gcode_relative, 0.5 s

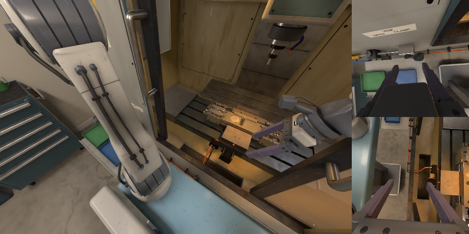R 533 -49 268, -3 41 -91, 100 -2 -4, 80. L 434 517 124, 35 15 -93, 0 -99 -16, 56. Camera 226 46 603, 57 40 -72, 57 -82 0

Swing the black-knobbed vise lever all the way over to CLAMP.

T1 G91 G1 X0.0 Y0.1 Z0.0
T2 G91 G1 X-6.0 Y10.4 Z11.5
